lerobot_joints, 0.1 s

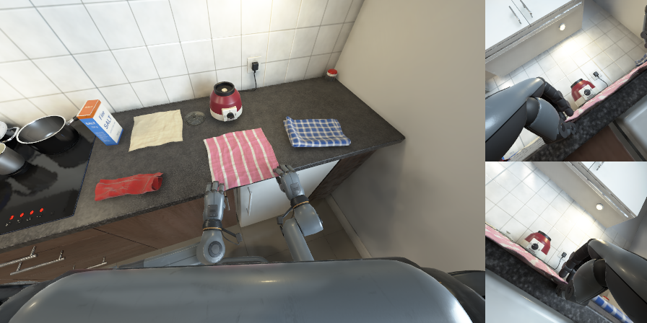R joints -32 2 -16 103 -25 20 21, 471 -160 914, 79 21 -58, 56 13 82, 11, tips 17 32 124, 25 60 125, 6 60 125, -14 60 121. L joints 1 41 -72 100 -87 -73 120, 409 77 912, 82 0 -57, -57 0 -82, 10, tips 17 -33 124, 25 -60 125, 6 -60 125, -14 -60 121. Torso joints 767. Base. Head -2 55. Camera 122 -2 1511, 57 -2 -82, -3 -100 0
{"right_j1.pos": -31.9, "right_j2.pos": 2.4, "right_j3.pos": -16.2, "right_j4.pos": 103.2, "right_j5.pos": -25.3, "right_j6.pos": 20.2, "right_j7.pos": 21.2, "right_grip.pos": 11, "right_thumb_x.pos": 17.0, "right_thumb_y.pos": 32.3, "right_thumb_z.pos": 123.6, "right_index_x.pos": 24.7, "right_index_y.pos": 59.9, "right_index_z.pos": 124.8, "right_middle_x.pos": 5.6, "right_middle_y.pos": 59.6, "right_middle_z.pos": 124.7, "right_ring_x.pos": -13.7, "right_ring_y.pos": 59.7, "right_ring_z.pos": 121.4, "left_j1.pos": 1.0, "left_j2.pos": 40.5, "left_j3.pos": -71.8, "left_j4.pos": 99.8, "left_j5.pos": -87.5, "left_j6.pos": -73.0, "left_j7.pos": 120.3, "left_grip.pos": 11, "left_thumb_x.pos": 17.1, "left_thumb_y.pos": -32.8, "left_thumb_z.pos": 123.7, "left_index_x.pos": 24.6, "left_index_y.pos": -59.6, "left_index_z.pos": 124.8, "left_middle_x.pos": 5.6, "left_middle_y.pos": -59.6, "left_middle_z.pos": 124.6, "left_ring_x.pos": -13.7, "left_ring_y.pos": -59.6, "left_ring_z.pos": 121.2, "t1.pos": 767.3, "forward.pos": 0.0, "left.pos": 0.0, "turn_left.pos": 0.0, "pan.pos": -1.9, "tilt.pos": 55.1}

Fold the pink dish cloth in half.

{"right_j1.pos": -32.3, "right_j2.pos": 2.6, "right_j3.pos": -16.2, "right_j4.pos": 103.6, "right_j5.pos": -25.4, "right_j6.pos": 20.2, "right_j7.pos": 21.4, "right_grip.pos": 7, "right_thumb_x.pos": 17.0, "right_thumb_y.pos": 34.3, "right_thumb_z.pos": 123.6, "right_index_x.pos": 24.9, "right_index_y.pos": 57.2, "right_index_z.pos": 124.7, "right_middle_x.pos": 5.6, "right_middle_y.pos": 57.8, "right_middle_z.pos": 124.7, "right_ring_x.pos": -13.7, "right_ring_y.pos": 54.7, "right_ring_z.pos": 121.4, "left_j1.pos": 0.8, "left_j2.pos": 40.7, "left_j3.pos": -71.8, "left_j4.pos": 100.3, "left_j5.pos": -87.4, "left_j6.pos": -73.1, "left_j7.pos": 120.0, "left_grip.pos": 4, "left_thumb_x.pos": 17.1, "left_thumb_y.pos": -36.9, "left_thumb_z.pos": 122.7, "left_index_x.pos": 24.6, "left_index_y.pos": -56.6, "left_index_z.pos": 123.8, "left_middle_x.pos": 5.6, "left_middle_y.pos": -57.9, "left_middle_z.pos": 124.6, "left_ring_x.pos": -12.7, "left_ring_y.pos": -53.6, "left_ring_z.pos": 121.2, "t1.pos": 767.3, "forward.pos": 0.1, "left.pos": 0.0, "turn_left.pos": 0.0, "pan.pos": -1.9, "tilt.pos": 55.1}
